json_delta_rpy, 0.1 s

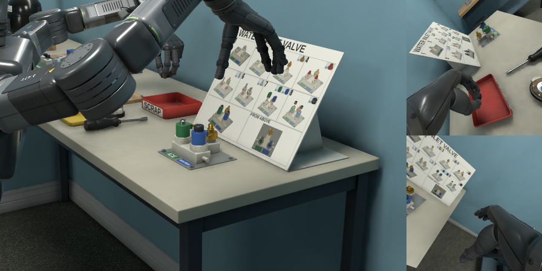R 541 -219 283, 0 0 -100, 92 38 0, 96, tips 15 -12 123, 21 106 124, 4 106 125, -13 107 122, -28 104 102. L 460 504 117, 0 1 -100, -50 87 1, 16, tips 15 -30 124, 25 -60 126, 6 -61 125, -10 -40 58, -21 -40 52. Camera 261 -1452 564, 15 94 -31, 99 -16 1

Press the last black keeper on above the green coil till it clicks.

{"left": {"position": {"x": 1.0, "y": -26.9, "z": 7.4}, "grip": 0.00, "index": {"index_x": -1.1, "index_y": 0.1, "index_z": -0.9}}}
